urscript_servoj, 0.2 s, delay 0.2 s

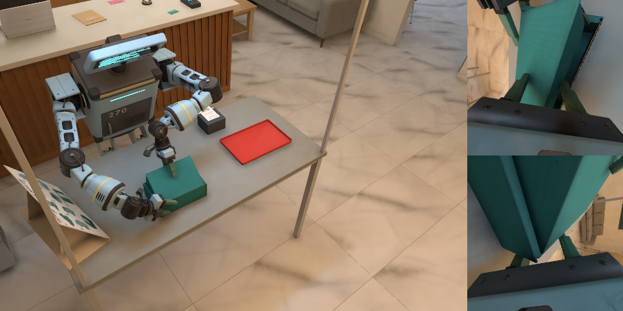R joints 101 22 -98 50 -34 57 3, 630 -60 871, -3 81 -59, 0 59 81, 50. L joints 123 15 -105 105 70 -76 3, 511 11 949, 42 -1 -91, -91 1 -42, 64. Torso joints 430. Base. Camera 1581 -467 2178, -57 44 -70, 58 81 4
servoj([1.7620, 0.3779, -1.7117, 0.8804, -0.5866, 1.0014, 0.0460]) # right
rq_move(140) # right
servoj([2.1478, 0.2618, -1.8244, 1.8277, 1.2154, -1.3266, 0.0588]) # left
rq_move(107) # left
set_torso([0.430])
set_base([0.000, 0.000, 0.0000])

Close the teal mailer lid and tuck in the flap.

servoj([1.7615, 0.3759, -1.7115, 0.8768, -0.5864, 1.0051, 0.0441]) # right
servoj([2.1329, 0.2530, -1.8638, 1.8554, 1.1327, -1.3137, 0.1237]) # left
rq_move(109) # left
set_base([0.000, 0.000, -0.0002])
